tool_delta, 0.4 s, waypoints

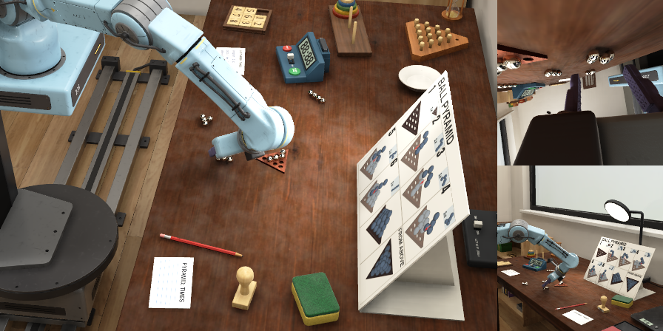R 4 1139 1423, -29 72 63, -90 0 -43, 58. Base. Camera 1179, 1 64 77, 100 -2 0

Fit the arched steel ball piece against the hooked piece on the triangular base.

R510512520501500501494 B500499500
